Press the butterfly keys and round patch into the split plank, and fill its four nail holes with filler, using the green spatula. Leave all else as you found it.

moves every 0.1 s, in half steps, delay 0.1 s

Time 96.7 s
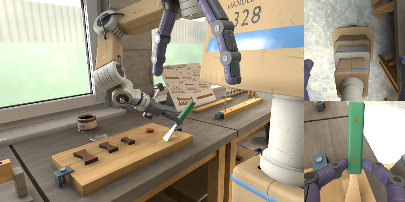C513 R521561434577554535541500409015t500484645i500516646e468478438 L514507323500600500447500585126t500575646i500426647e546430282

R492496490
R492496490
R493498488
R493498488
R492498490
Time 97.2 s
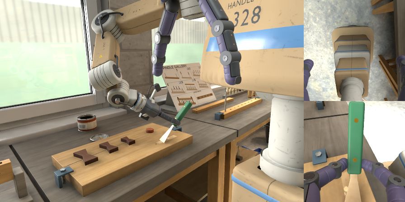C513 R519561431576554535541500409015t500484645i500516646e467478436 L514507323500600500447500585126t500575646i500426647e546430282

R492498490
R492498490
R492498490
R492496490
R494496490
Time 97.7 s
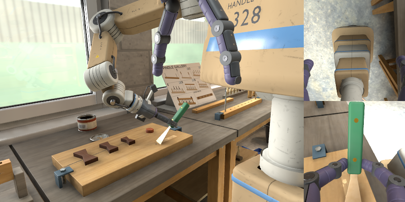C513 R516561428576554535541500409015t500484645i500516646e466478433 L514507323500600500447500585126t500575646i500426647e546430282

R493498488
R491498488
R491498488
R492498490
R492498490
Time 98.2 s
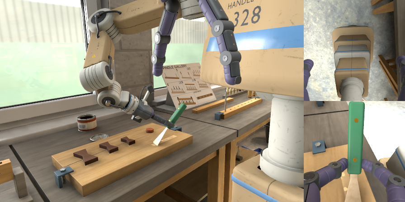C513 R513561426577554535541500409015t500484645i500516646e465478430 L514507323500600500447500585126t500575646i500426647e546430282

R492496490
R494496490
R493498488
R491498488
R492498490
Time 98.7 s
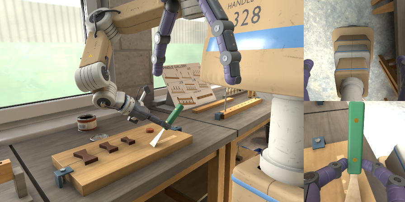C513 R510561423577554535541500409015t500484645i500516646e465478427 L514507323500600500447500585126t500575646i500426647e546430282

R492498490
R494498490
hold
R502496498
hold
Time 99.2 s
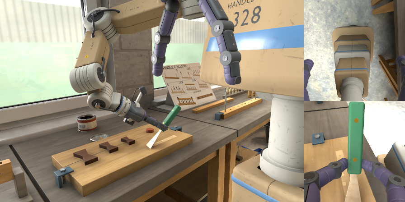C513 R508561421577554535541500409015t500484645i500516646e464478425 L514507323500600500447500585126t500575646i500426647e546430282

hold
R500480500e496484496
R500466502e496470502
R513470511e501474516
R531482524
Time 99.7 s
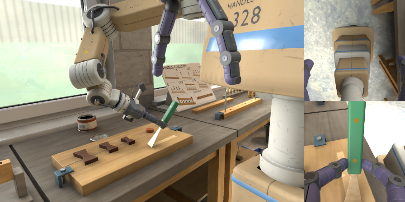C513 R507557421576555535541500409015t500484645i500516646e464473427 L514507323500600500447500585126t500575646i500426647e546430282

R542490534
R544494538
R542496536
R535496528
R521496515
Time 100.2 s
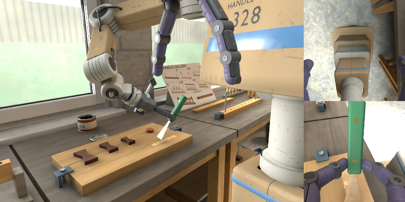C513 R517556431576554535541500409015t500484645i500516646e467474438 L514507324500600500447500585126t500575646i500426647e546430282

hold
hold
hold
R499496514495512512500
R493496528487526527500
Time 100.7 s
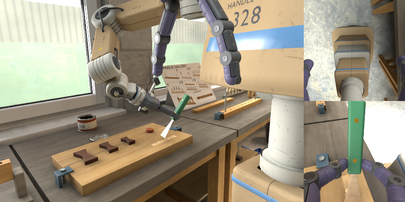C513 R518556432576555534541500409015t500484645i500516646e469472443 L514507323500600500447500585126t500575646i500426647e546430282

R492498540484538539500
R490500545482542545500
R479502559488542543500e653500629
R468506580500540534500e628492582
R459508594507538526500e588474546
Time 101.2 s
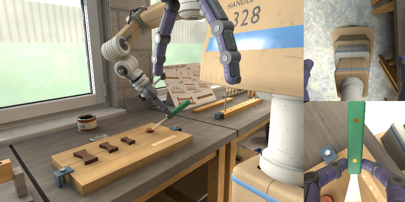C513 R513557444557582500506495400015t500484645i500516646e503468477 L514507324500600500447500585126t500575646i500426647e546429281

R455510596511534521500e551466523
R453516596511532521500e529462511
R455520594511530521500e512466503
R455522596511530521500
R455524594511530521500
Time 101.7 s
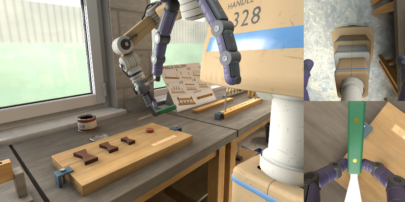C513 R500562470539592491475501403015t500484645i500516646e512460481 L514507323500600500447500585126t500575646i500426647e546430281

R455524594511530523500
R457524594511528523500
R457524592513528525500
R457524592513530527500
R462524578511526523500
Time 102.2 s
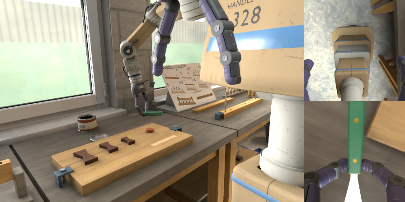C513 R487570495516598493448502414015t500484645i500516646e511462481 L514507324500600500447500585126t500575646i500426647e546430281

R471528560509518518500
R484534533507510512500
R493538512504504506500
R492526508504500504500e461508482
R498516502e455498482
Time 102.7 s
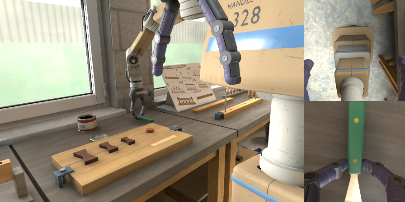C513 R481580507504600497438500422015t500484645i500516646e505467478 L514507324500600500447500585126t500575646i500426647e546430281

R508508492500500500500e469498488
R508502492e486504493
Re494504498
hold
hold
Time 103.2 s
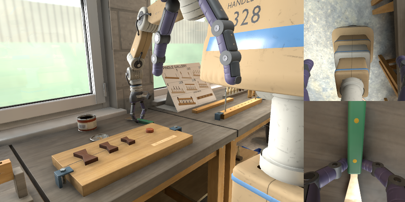C513 R481582507504600497438500421015t500484645i500516646e502467477 L514507323500600500447500585126t500575646i500426647e546430281

Rt500518492i500471485
Rt500507498i500488496
Rt500499500i500501500
Rt500497500i500503500
Rt500496500i500504500
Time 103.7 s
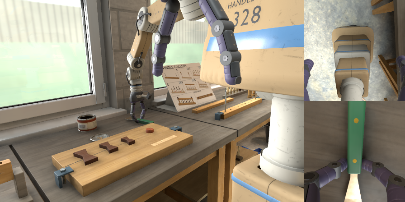C513 R481582507504600497438500421018t500482646i500517646e502467477 L514507323500600500447500585126t500575646i500426647e546430281

Rt500491500i500509500
Rt500490500i500510500
Rt500490500i500510500
R502494498t500490500i500511500
R502474498t500490500i500512500
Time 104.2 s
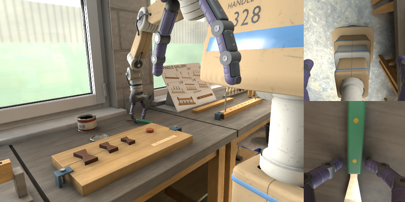C513 R481582507504600497438500421039t500471645i500527646e502467477 L514507324500600500447500585126t500575646i500426647e546430281

R504450498i500510501
R504430498t500497501i500504501
R502416498500500502500t500500501i500500501
R502410498502500504500i500498500
R504410498502500504500t500501500
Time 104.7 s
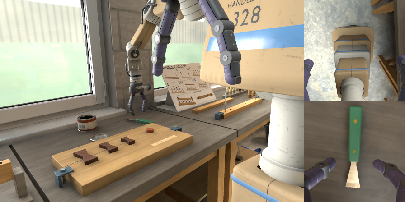C513 R481564507502600499438500421056t500463646i500536647e512454480 L514507323500600500447500585126t500575646i500426647e546430281

R504422498502500504500
R502446498
R502470500500500502500
R502488500
R502496498500500500500
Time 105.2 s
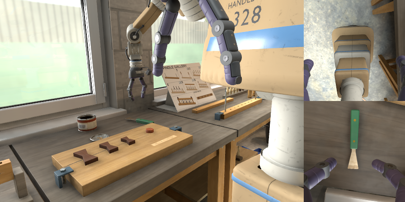C513 R481552507500600500438500421055t500464646i500536647e518445480 L514507323500600500447500585126t500575646i500426647e546430281

hold
hold
hold
hold
hold
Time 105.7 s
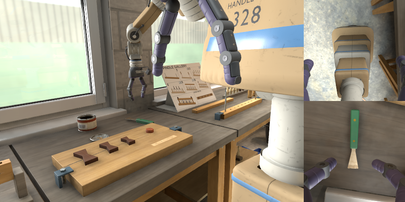C513 R481552506500600500438500421055t500464646i500536647e518445480 L514507323500600500447500585126t500575646i500426647e546430281

hold
hold
hold
hold
hold
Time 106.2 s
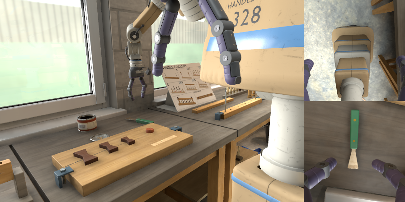C513 R481552506500600500438500421055t500464646i500536647e518445480 L514507323500600500447500585126t500575646i500426647e546430281

hold
hold
hold
hold
hold
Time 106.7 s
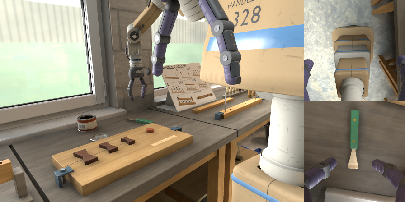C513 R481552506500600500438500421055t500464646i500536647e518445480 L514507323500600500447500585126t500575646i500426647e546430281

done
